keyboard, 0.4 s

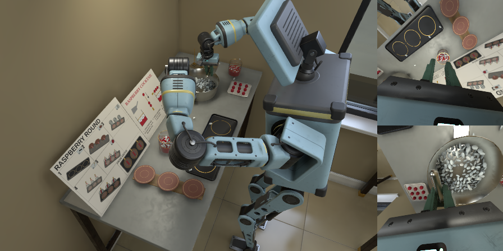R 127 951 1270, 16 99 4, -95 14 28, 15. L -27 782 802, 0 100 0, -94 0 -35, 25. Base. Camera 1970, 1 74 68, 100 -1 0

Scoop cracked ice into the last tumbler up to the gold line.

R> a51 r20 s20 k8 e5 j3 x15
